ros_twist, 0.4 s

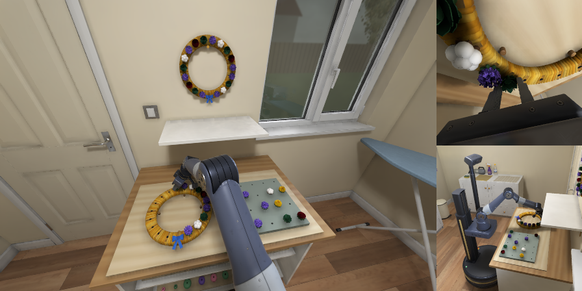R 677 269 63, 26 45 -86, -87 50 0, 35. Base. Head -10 30. Camera 28 138 691, 85 -15 -50, -17 -98 0

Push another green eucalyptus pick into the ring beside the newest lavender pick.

twist: {linear: {x: 0.003, y: 0.001, z: 0.032}, angular: {x: 0.00, y: 0.00, z: 0.00}}
gripper: {position: 0.047}
cmd_vel: {linear: {x: 0.000, y: 0.000}, angular: {z: 0.000}}
head: {pan: 0.00, tilt: 0.00}
